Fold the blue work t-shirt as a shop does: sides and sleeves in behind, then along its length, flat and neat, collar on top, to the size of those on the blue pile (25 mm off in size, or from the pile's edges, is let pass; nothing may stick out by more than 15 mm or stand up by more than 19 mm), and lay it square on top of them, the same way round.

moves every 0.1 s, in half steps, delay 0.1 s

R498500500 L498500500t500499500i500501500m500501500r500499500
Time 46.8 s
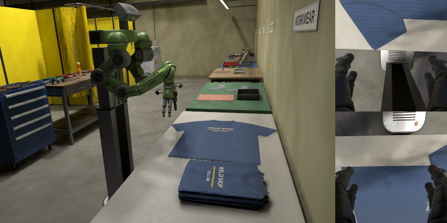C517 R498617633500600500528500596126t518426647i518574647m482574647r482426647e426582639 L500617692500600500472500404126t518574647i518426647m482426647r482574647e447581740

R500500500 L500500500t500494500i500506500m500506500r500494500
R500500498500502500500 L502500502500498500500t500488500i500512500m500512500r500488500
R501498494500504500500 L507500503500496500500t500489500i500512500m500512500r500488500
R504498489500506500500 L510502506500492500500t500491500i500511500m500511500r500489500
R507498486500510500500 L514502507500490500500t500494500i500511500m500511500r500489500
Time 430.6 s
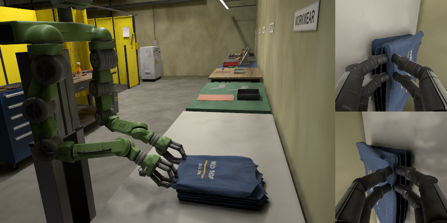C517 R499647481583552479449585513000t518498646i518514646m482511647r482494646e372607489 L511646529583552479550414487001t520506646i518488646m482492645r482510645e405608595

R479504507500500498500 L480504504499500496500
R486502503500500498500 L484502503
R490500502500500498500 L490502502
hold
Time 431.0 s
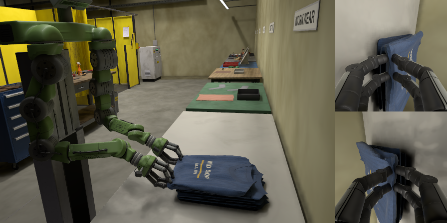C517 R496647482584551479451586512000t518498646i518514646m482511647r482494646e367606489 L508647530584550479548413488001t520506646i518488646m482492645r482510645e403608599

L498500500
hold
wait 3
R502502500
L500500500
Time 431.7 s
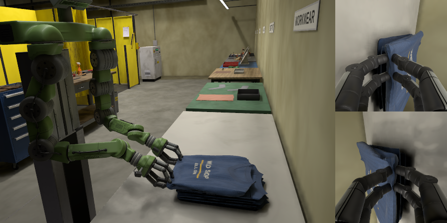C517 R495647482584551479451586512000t518498646i518514646m482511647r482494646e367606488 L508647530584550479549413488001t520506646i518488646m482492645r482510645e403608599

hold
L498500500
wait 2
R498496502500500498500t501517489i500471485m500471484r500526484 L498498500t499483490i500527485m500525485r500474486
R497494503t501500496i500487494m500489494r500507494 L498496500t499498497i500511495m500508495r500491495
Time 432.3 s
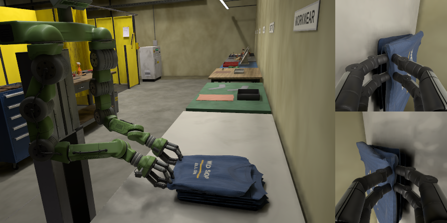C517 R496648482584551479451586512000t518498646i518514646m482511647r482494646e367606489 L508647530584550479549413488001t520506646i518488646m482492645r482510645e403608599

Rt501486500i500503499m500505499r500490500 Lt499511500i500495500m500492500r500507500
Rt500484501i500507501m500509500r500487501 Lt499513501i500492501m500488501r500510501
Rt500485501i500510501m500511501r500486501 L498498500t499513501i500489501m500487501r500512502
Rt500492501i500506501m500508501r500491501 Lt500506501i500493501m500492502r500507502
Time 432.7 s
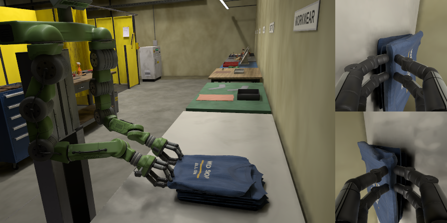C517 R496647483584550479452587512012t519486646i518514645m482514646r482487646e367606488 L507647530584550479549413488012t519514646i518486646m482487645r482513645e403607599

Rt500498500m500503500r500497500 L498500498i500498500m500498500
Rt500502500m500499500 L497500497t500499500m500501500r500499500
R500500502t500502500i500499500m500499500r500501500 L497500495498502500500r500499500
R501500504502498500500r500501500 L498500492
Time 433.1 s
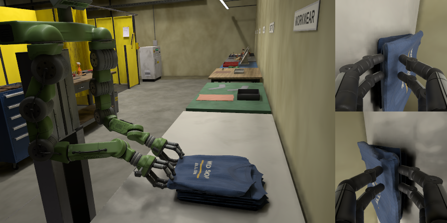C517 R496647483584550479452587512025t518479647i518520646m482520646r482479646e367606488 L507647529584550479549413488024t518520647i518480647m482480646r482520647e403608599

R500502508502496500500 L498502490498502498500
R500502508502496500500 L495502487498504500500
R502502510502496498500 L495502485498504500500
R502502510503496497500 L494502483498504500500
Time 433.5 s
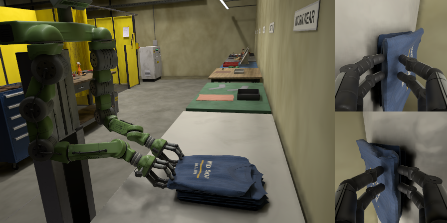C517 R496648484584550481451587512023t518481647i518519646m482520646r482480646e367606488 L507648527583550476548413488023t518520647i518480646m482480646r482520647e403608599

R503502512504494499500 L493502479496506501500
R503500514502494500500 L493502477496506501500
R505500515502494500500 L495500477496506501500
R505500513504494499500 L497500478498506500500
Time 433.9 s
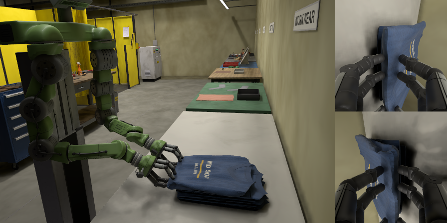C517 R497648486586549485452587512023t518481647i518519646m482520646r482480646e367606488 L506648522582550472548413488023t518520647i518480646m482480646r482520647e404608598

R506498509 L500500484498504500500
R507500505502498500500 L504500489498502500500
R510500500 L509500494
R514502497500498500500 L513500495
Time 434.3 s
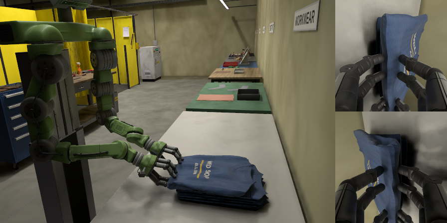C517 R498648488586549488452587513023t518481647i518519646m482520646r482480646e368606489 L506648519581549469548413488023t518520647i518480646m482480646r482520647e406608597

R514500497 L514502497
R514500497 L514502497
R510500498 L510500498
R506500499 L506498499
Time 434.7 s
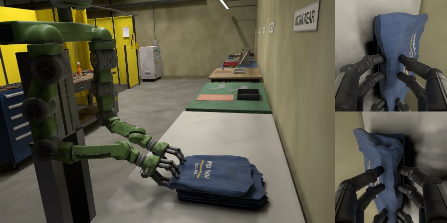C517 R501648488586549489452587512023t518481647i518519646m482520646r482480646e371607489 L509649518581549469548413488023t518520646i518480646m482480646r482520647e407609594

L502500500
hold
hold
Rm500499500
R500500500
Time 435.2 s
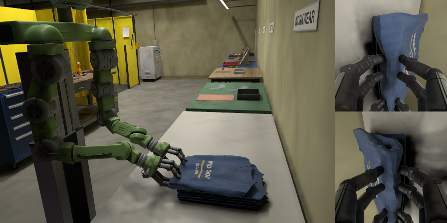C517 R502649488586550489452587512023t518481647i518519646m482519647r482480646e372607489 L510649517581549469548413488023t518520647i518480646m482480646r482520647e408609594

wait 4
Rt500505500i500495500m500495500r500505500 Lt500495500i500505500m500504500r500494500
hold
Rt500505500m500495500 Lt500495500m500504500
Rt500505500i500495500m500495500r500505500 Lt500495500i500505500m500505500r500494500
Rt500505500i500495500m500495500r500505500 Lt500495500i500505500m500505500r500494500
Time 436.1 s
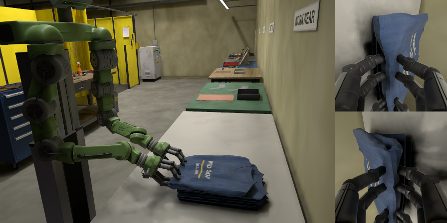C517 R502649488586550489452587512015t518485647i518516647m482516647r482484646e372607489 L510649517581549469548413488016t518516647i518483647m482483646r482515647e408609594

Rt500506500i500495500m500495500r500505500 Lt500495500i500506500m500505500r500494500
Rt500506500i500494500m500494500r500505500 Lt500494500i500506500m500505500r500494500
Rt500507499i500494500m500494500r500506500 Lt500494499i500507499m500506499r500493499
Ri500493499m500493499 Lt500493499i500508499m500506499r500492499
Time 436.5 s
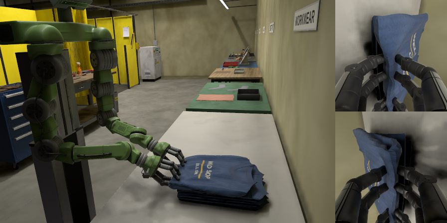C517 R502649488586549489452587512010t518488648i518513648m482512647r482488647e372607489 L510649517581549469548413488010t518512648i518486648m482487647r482510648e408609594

Rt500503498i500496498m500492499r500507499 Lt500497499i500504499m500507500r500492499
Rm500492499r500508499 Lm500507499r500494499
Rm500494498 Lt500488495i500517493m500515493r500484492
Rt500508497i500490496m500490495r500510495 Lt500478489i500530484m500528484r500471483
Rt500518492i500477489m500477487r500523487 Lt500471483i500539475m500538475r500462473
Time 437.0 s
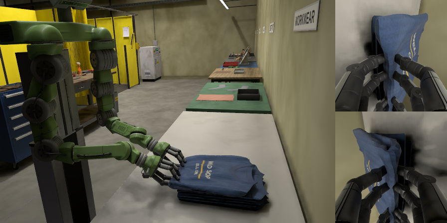C517 R502649488586549489452587512009t518488648i518513647m482509649r482490649e372607489 L510649517581549469548413488007t518511648i518487648m482488648r482508649e408609594

Rt500526486i500466480m500466478r500533478
Rt500527484i500463477m500464475r500536475 Lt500472484i500536477m500536477
Rm500464476r500536476
Rt500526485i500464478
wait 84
R502498500500502500500 L498502502500502502500
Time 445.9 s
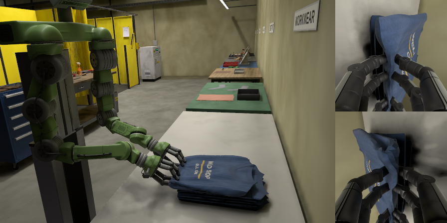C517 R502649488586549489452587512004t518491647i518511647m482508647r482492647e372607489 L510648517582549469548413488003t519509647i518490647m482490647r482506648e408609594

R502494500 L500502502
R506490499 L504498501500502502500
R508488498 L506494499
R510484498500500502500 L508488498501500504500
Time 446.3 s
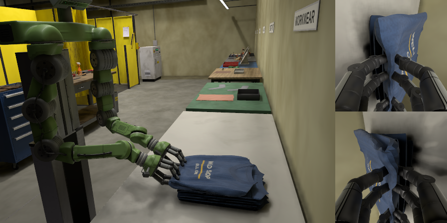C517 R502647487586549488452587512004t518491647i518511647m482508647r482492647e372607489 L510648517581549468548413488003t519509647i518490647m482490647r482506648e408609594

R511482495 L512482497
R515478495500500502500 L514476497
R518472496500500502500 L516472497500500502500
R518466496501500504500 L518468496501500504500r500464475
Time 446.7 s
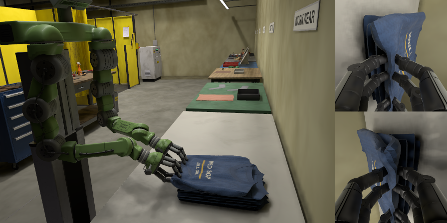C517 R505644487585551489451586513004t518491647i518511647m482508647r482492647e375607490 L512644517580551468549414487002t519508647i518490647m482490647r482506648e409609592

R519464494 L520464496501500504500
R521462493501500504500 L521460495501498504500
R523460495501500504500 L523460495
R525454494501500504500 L525456492503500503500
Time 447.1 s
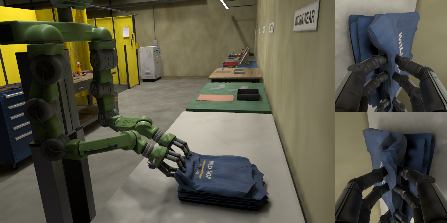C517 R509637485584553489449585513004t518491647i518511647m482508647r482492647e380607490 L517637516579553469552416487002t519508647i518490647m482490647r482506648e412608589

R527452492501500504500 L525454494501500506500
R527450492501500504500 L529450494
R529448494501500504500 L529448494501500504500
R530446496501500506500 L532446495503500505500
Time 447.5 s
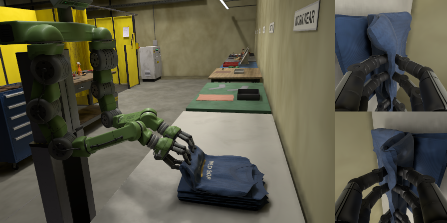C517 R515627484583555490446583514004t518491647i518511647m482508647r482492647e388607491 L523628514577556469555417486002t519508647i518490647m482490647r482506647e417607583

R532444497501500506500 L532444497503500505500
R534442499501500506500 L534442499501500506500
R537442500501500506500 L537440502501498506500
R537440502501500506500 L538440504501498506500e550486468
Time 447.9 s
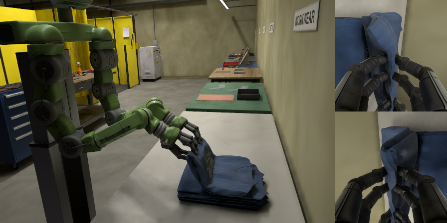C517 R522616483580559490443581515004t518491647i518511647m482508647r482492647e399604490 L530617513575559470558420485002t519508647i518490647m482490647r482506647e426605577

R536440504501500506500 L538440504501500506500e555484470
R536440506501500506500 L538440506501500506500
R539440508501500506500 L539440508501500504500
R537444508 L537444508501500504500
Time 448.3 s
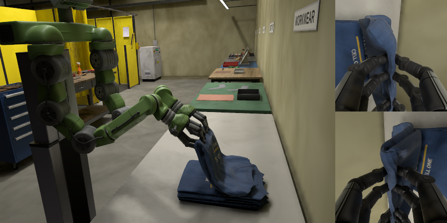C517 R531604484578562491439578516004t518491647i518511647m482508647r482492647e413600490 L538604514572563471561423485002t519508647i518490647m482490647r482506647e437601571

R537444508500500502500 L537444508
R535446511500500502500 L535446511502500502500
R536448515500500502500 L536448515502500502500
R536452517500500502500 L536452517500500502500
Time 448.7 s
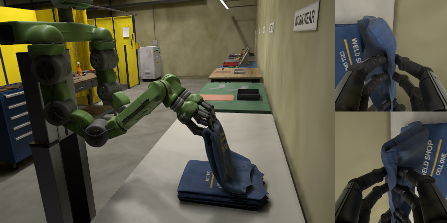C517 R539593485576564491437576516004t518491647i518511647m482508647r482492647e426593491 L547593516571565471563424484002t519508647i518490647m482490647r482506647e447595567

R535452519500500502500 L537452519500500502500
R533454521 L535454521500500502500
R532456524500502502500 L534458523500502502500
R529460522 L532462524
